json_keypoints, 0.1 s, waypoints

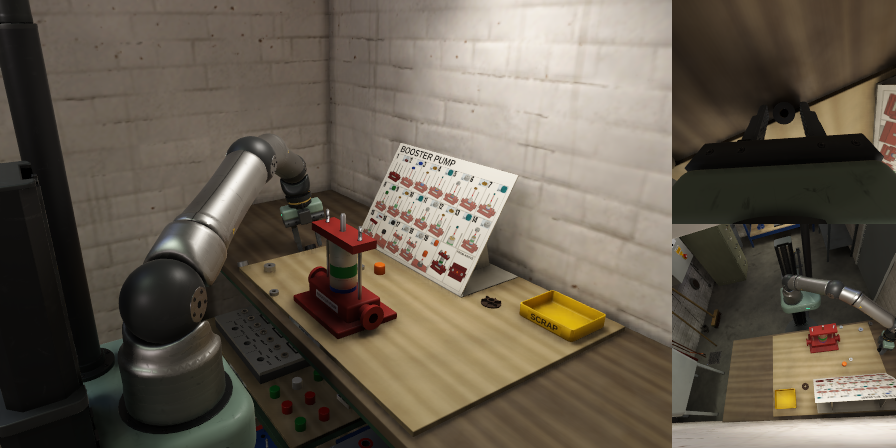R 549 522 23, 17 -6 -98, 94 -27 18, 45. Base. Camera -92 -689 597, 48 80 -35, 85 -52 -1
{"arm": {"points": [528.7, 528.7, 140.9, 518.7, 530.6, 17.0, 580.2, 512.9, 28.9]}, "base": [0.0, 0.0, 0.000]}

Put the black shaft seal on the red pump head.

{"arm": {"points": [528.6, 528.6, 141.2, 530.7, 527.0, 19.7, 567.9, 516.3, 26.8]}, "base": [-0.3, 0.0, 0.000]}
